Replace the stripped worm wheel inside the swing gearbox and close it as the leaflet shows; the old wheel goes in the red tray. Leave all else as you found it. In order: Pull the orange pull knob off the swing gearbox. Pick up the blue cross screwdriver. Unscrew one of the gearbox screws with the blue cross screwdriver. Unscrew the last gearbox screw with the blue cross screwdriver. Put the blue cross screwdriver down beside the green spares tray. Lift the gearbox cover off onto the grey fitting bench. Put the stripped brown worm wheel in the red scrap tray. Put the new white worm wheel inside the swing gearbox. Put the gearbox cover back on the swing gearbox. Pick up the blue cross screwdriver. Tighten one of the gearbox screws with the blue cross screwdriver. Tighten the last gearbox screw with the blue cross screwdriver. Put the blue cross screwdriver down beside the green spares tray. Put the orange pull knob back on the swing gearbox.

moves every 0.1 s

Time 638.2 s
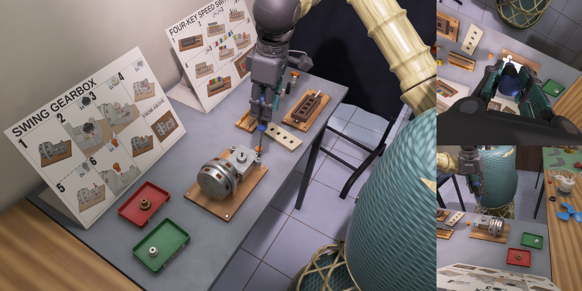C546 R524623404500600500464500407031e589583504

R499500499500445499500
R499500499499445500500e478532504
R499500498499445500500
R499500499500447500500e479529500
R500500499500464500500
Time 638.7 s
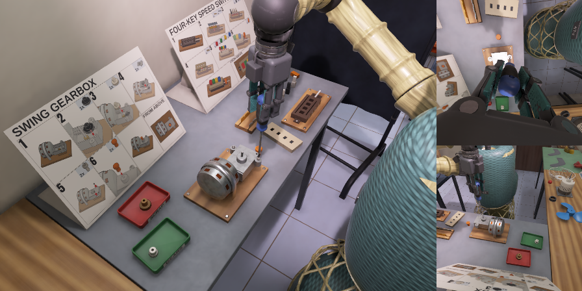C546 R524623404500600500563500422031e577600506

R500501499500486499500
hold
hold
hold
R499501501
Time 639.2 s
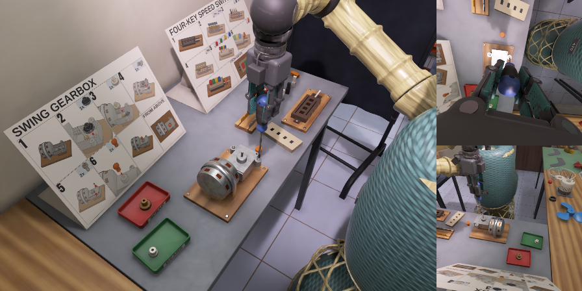C546 R524623404500600500572499430031e576602506

R499503501
R500505500500504500500
R501504500501523501500e508490501
R501502501501544500500e515479500
R501502501501554500500
